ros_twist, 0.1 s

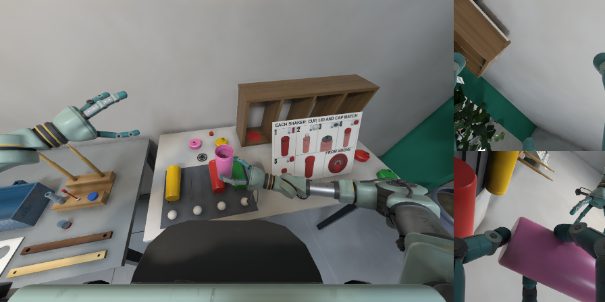R 439 5 943, 25 97 -1, 0 0 100, 56, tips 0 -31 146, 33 19 146, -33 20 146. L 506 325 1185, 80 -60 -8, 60 77 21, 142, tips 0 82 147, 71 -41 147, -71 -41 147. Base. Head 0 48. Camera 103 2 1445, 67 0 -75, 0 -100 0

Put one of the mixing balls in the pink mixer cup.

right_twist: {linear: {x: 0.000, y: 0.000, z: 0.000}, angular: {x: 0.00, y: 0.00, z: 0.00}}
right_gripper: {position: 0.041}
right_thumb: {thumb_x: 0.000, thumb_y: 0.000, thumb_z: 0.000}
right_index: {index_x: 0.000, index_y: 0.000, index_z: 0.000}
right_middle: {middle_x: 0.000, middle_y: 0.000, middle_z: 0.000}
left_twist: {linear: {x: 0.018, y: -0.012, z: -0.161}, angular: {x: 0.23, y: 0.36, z: 0.21}}
left_gripper: {position: 0.142}
left_thumb: {thumb_x: 0.000, thumb_y: 0.000, thumb_z: 0.000}
left_index: {index_x: 0.000, index_y: 0.000, index_z: 0.000}
left_middle: {middle_x: 0.000, middle_y: 0.000, middle_z: 0.000}
cmd_vel: {linear: {x: 0.000, y: 0.000}, angular: {z: 0.00}}
head: {pan: 0.00, tilt: 0.00}
